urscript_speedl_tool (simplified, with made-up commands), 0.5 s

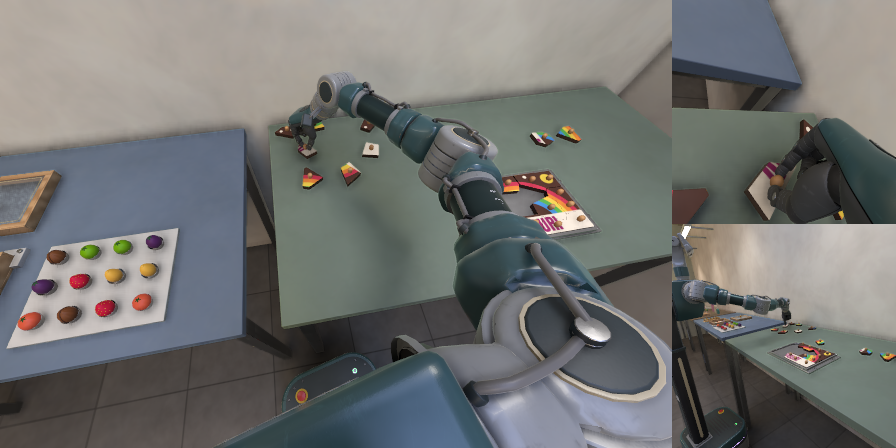R -94 535 610, 0 100 0, -86 0 51, 3, tips 15 33 124, 16 57 125, 6 44 68, -10 40 60, -21 40 54. Base. Head -22 58. Camera 572, 0 85 52, 100 0 0

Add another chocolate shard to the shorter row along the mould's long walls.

speedl(in_tool([-0.010, -0.212, -0.071, -0.01, 0.00, 0.77]), a=5)
rq_move(255)
set_thumb([0.000, 0.000, 0.000])
set_index([0.000, 0.000, 0.000])
set_middle([0.000, 0.000, -0.003])
set_ring([0.000, 0.002, -0.001])
set_little([0.000, 0.001, -0.002])
set_base([0.000, 0.000, 0.000])
set_head([0.00, 0.00])
